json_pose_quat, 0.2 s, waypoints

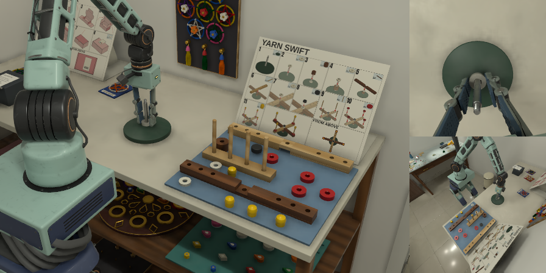R 508 116 832, 1 -1 -100, -10 99 -1, 32. Base. Camera -554 -721 1610, 73 43 -54, 50 -86 0
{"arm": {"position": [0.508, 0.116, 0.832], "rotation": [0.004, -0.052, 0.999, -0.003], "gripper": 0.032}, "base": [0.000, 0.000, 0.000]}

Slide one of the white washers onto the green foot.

{"arm": {"position": [0.508, 0.116, 0.831], "rotation": [0.005, -0.052, 0.999, -0.002], "gripper": 0.028}}
